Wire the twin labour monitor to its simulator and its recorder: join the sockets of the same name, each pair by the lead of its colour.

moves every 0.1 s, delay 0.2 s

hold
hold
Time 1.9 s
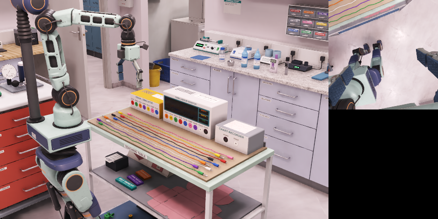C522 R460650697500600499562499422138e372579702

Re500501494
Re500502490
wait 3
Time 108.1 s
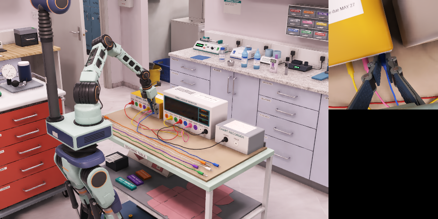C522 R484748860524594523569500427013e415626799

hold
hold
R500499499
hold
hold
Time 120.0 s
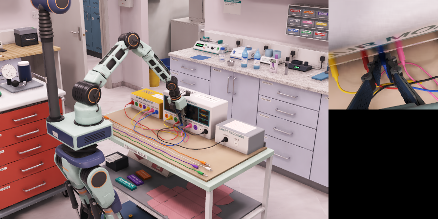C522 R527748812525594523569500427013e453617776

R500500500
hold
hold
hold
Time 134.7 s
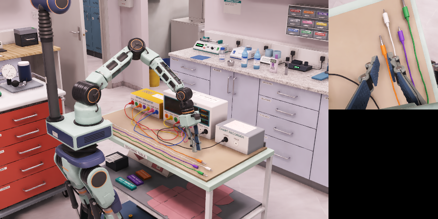C522 R542747718522594475427499431022e465628774

R502508497
R500503500
hold
hold
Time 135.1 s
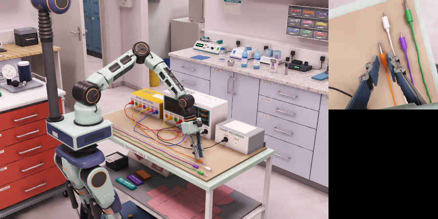C522 R543751715523594475427500431022e469631772

R500505501
R501511501500500499500
R501513501
R500511501
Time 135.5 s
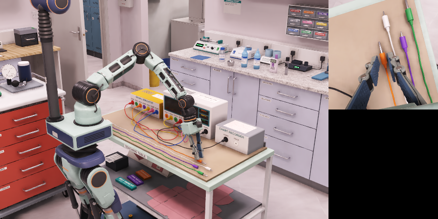C522 R543754716524594475427500431022e469632772

R500506500
hold
R500502500500500500478
hold
hold
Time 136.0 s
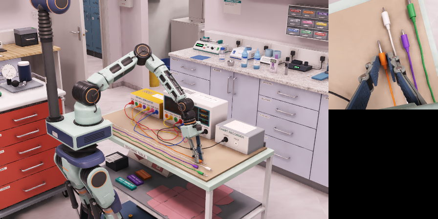C522 R543756716524594475427500431022e470633771

hold
hold
hold
hold
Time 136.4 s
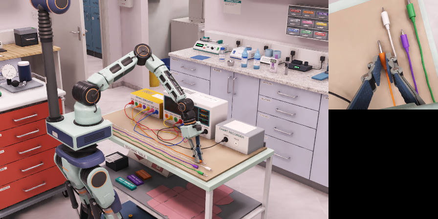C522 R543756716524594475427500431013e470633771

hold
R501490500
R500477502500499500500
R494462512500497500500
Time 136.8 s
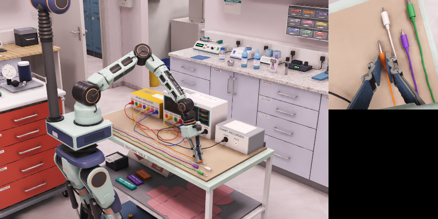C522 R543755716524594475427500431013e470632771

R487456525500494500500e467471515
R479465541500488500500
R473481554500481501500
R470493560499476501500
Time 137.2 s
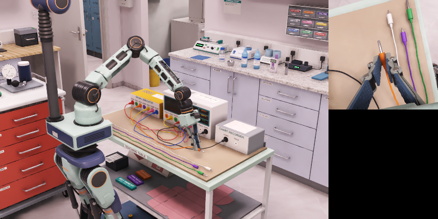C522 R538739726527594478435501424013e457620775

R470498561500473500500
R470500561500471500500
R470500560500469501500
R470500560500468500500e485479485
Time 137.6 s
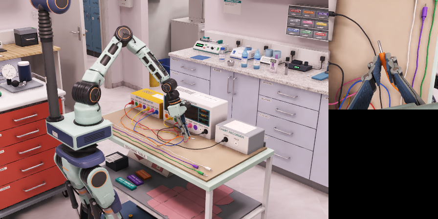C522 R525737752534593489469500405013e443607775

R471499560501468500500e490482483
R470499560501468500500
R470499560501469501500
R470500560501470501500
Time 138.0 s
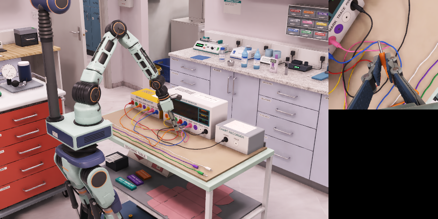C522 R513737779535593506517499401013e437600769

R470500562501471500500
R471499560501475500500
R471499560500478500500
R472503560500484500500
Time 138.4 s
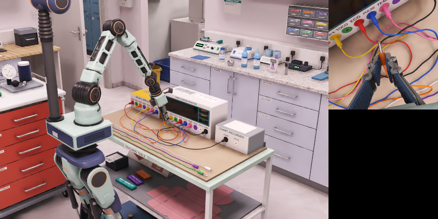C522 R500737805529594520556500417013e435598769

R477509558500491500500
R487515549e487523531
R497520538501499500500e495525527
R504519523
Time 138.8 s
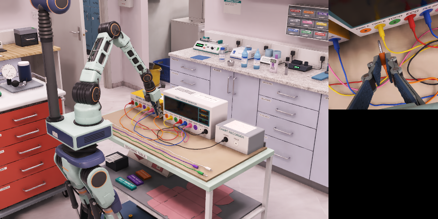C522 R491741829526594523569499427013e427606782

R507514511
R506507503
hold
hold
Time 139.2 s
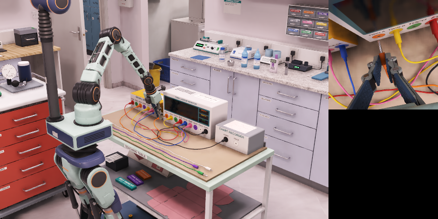C522 R492747836525594524569500427013e429613787

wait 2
R500500500
R502500501
R504500502499500501500
R505500503
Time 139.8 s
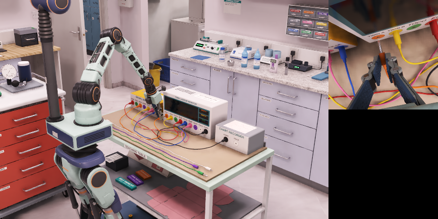C522 R493747836526594524569500427013e429613787

R504500504
R503500504
R503500504
R504500504
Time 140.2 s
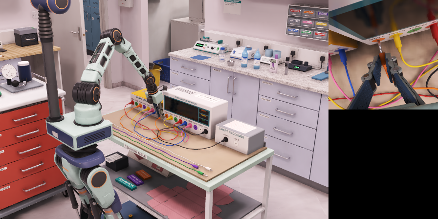C522 R494747837525594523569500427013e429615788

R504500504
R504500504
R503500504
R504500504
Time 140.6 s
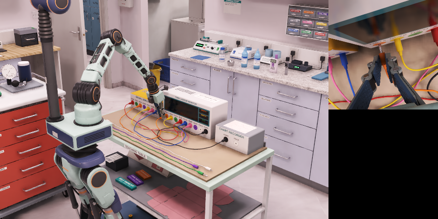C522 R496747839525594523569500427013e430616789

R504500504
R504500504
R504500505
R505499506
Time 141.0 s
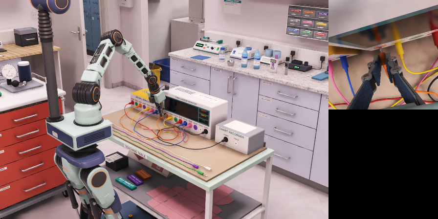C522 R497747840525594523569500427013e430617790

R506499506
R507499507
R507499507
R507499508
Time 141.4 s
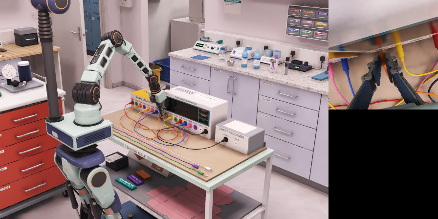C522 R498747841524594523569500427013e430618791

R507499508
R507499508
R508499509
R510498510
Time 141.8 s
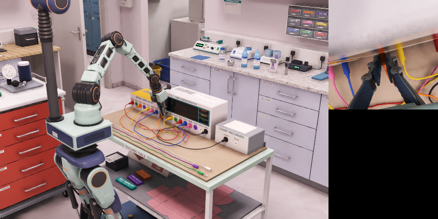C522 R500747842524595522569500427013e430620792

R512498512
R501502501500500500500
R501500501502500498500
hold
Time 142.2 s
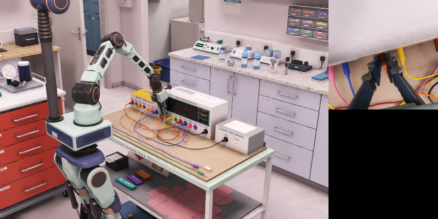C522 R500747842522595521568500427013e430621792

hold
R501500502
hold
hold
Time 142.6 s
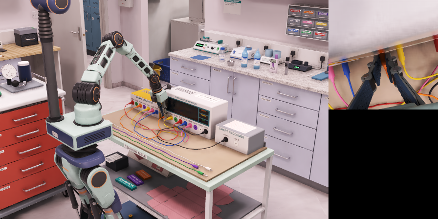C522 R500747842524595522568500427013e430619791

R500499501501500499500
R499499500
hold
hold
R499499500501500500510
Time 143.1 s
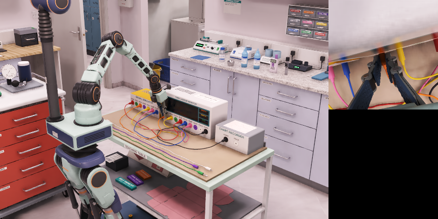C522 R500747842524594523568500427013e430619791

R499499500501500500509
hold
hold
R499497498
R495488493
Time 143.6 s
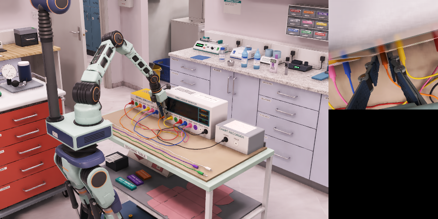C522 R499747842525594524568501427023e431618791

R495481484
R501478465500501500500
R510481448500505500500
R519489439500511499500
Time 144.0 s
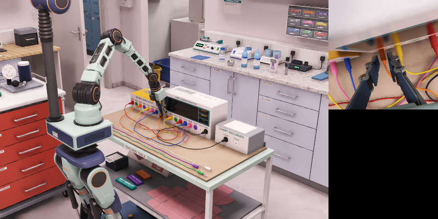C522 R498741837525594524568501427022e430610785

R524497437500517499500
R526501436500521499500
R527501436500523499500
R526501437500525499500e508498492
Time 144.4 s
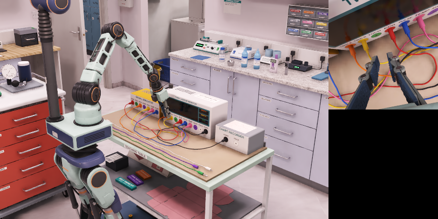C522 R506737811530593519553500415022e435602774

R526502437500526499500e507501497
R526502437500527498500e507504501
R527502436500528498500e508508505
R526502436499529498500e509512509
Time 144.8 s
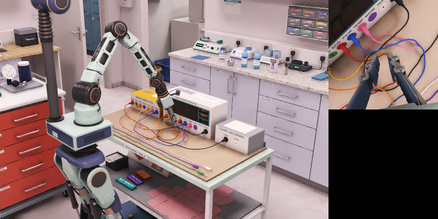C522 R517738784537593508519501402022e440602770

R526502437499528498500e510516512
R526501436499528498500
R526501437499527498500
R526501437498525498500
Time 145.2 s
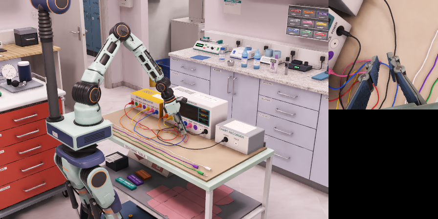C522 R528738756539592491476501403022e445608774

R526502437498524499500
R526501437499522499500e529531503
R525502438499519498500e533528494
R525507437499515498500e537524483
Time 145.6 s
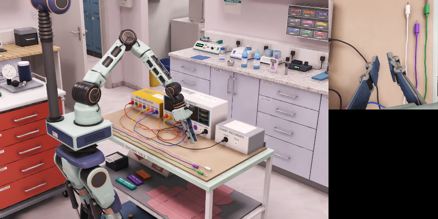C522 R539738728535591475442500418022e456620777

R524513442499509499500
R518521455499504499500
R512525470
R507522484
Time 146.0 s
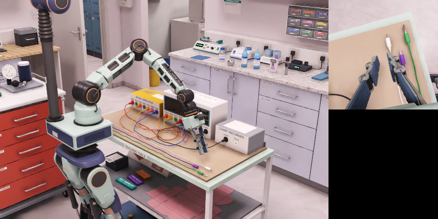C522 R550743702530590468428500431022e472630767

R504516492
R502507498
hold
hold
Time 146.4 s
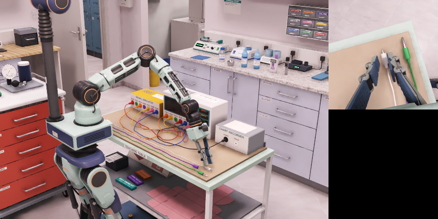C522 R552751696531590468427500431022e477634762

hold
R499507499
R499513499499501500500
R500514499
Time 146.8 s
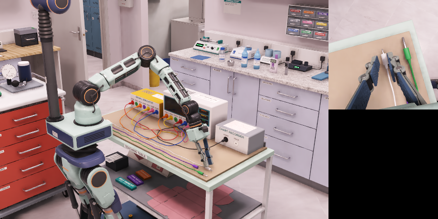C522 R552751696531589468428500431022e477634762

R500511501
hold
R500502500
hold
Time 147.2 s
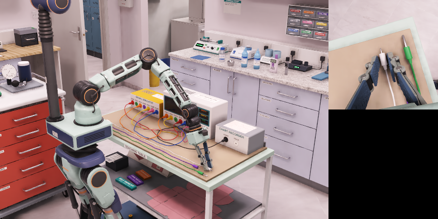C522 R552756695531589467427500432022e478637762

R500502500500500500479
hold
hold
hold
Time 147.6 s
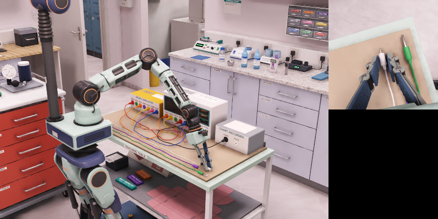C522 R552756695531589466427499432014e478637762

hold
hold
hold
hold
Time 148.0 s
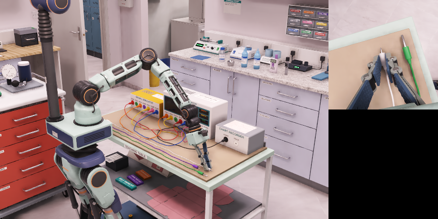C522 R552756695531589466427499432013e478637762

R501492501
R502481502501498500500
R505468505500490500500
R508463511500481500500
R514468517500474500500e490459469
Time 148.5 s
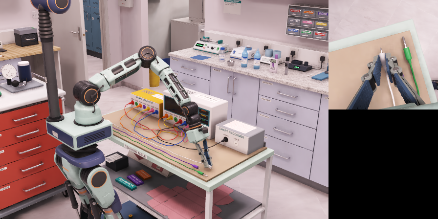C522 R553749696533589469431500427013e476630760

R518479522500470500500e495467462
R521487525500469499500e499475458
R521491525500469499500
R520494524501468499500
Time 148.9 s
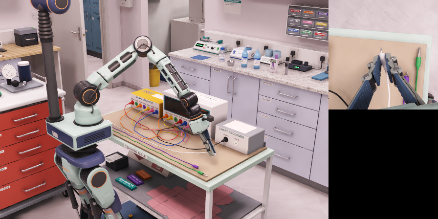C522 R560739705543589484467499406013e473616746

R520497524501469500500
R519499524500469500500
R519500526500468500500
R520501526500468499500
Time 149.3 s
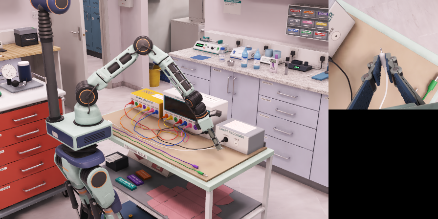C522 R568738716545589505512500401013e476614731

R521503527501469499500
R523506530501470500500e519529491
R524509530500473500500e520535497
R523515527500483499500e518535502
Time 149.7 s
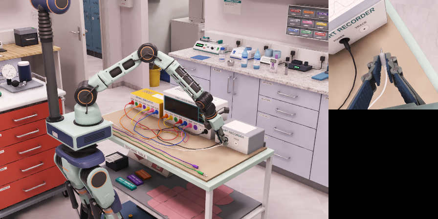C522 R578739728537589525556500417013e483623724

R520519522500493499500
R515517516
R509513509
R504506503
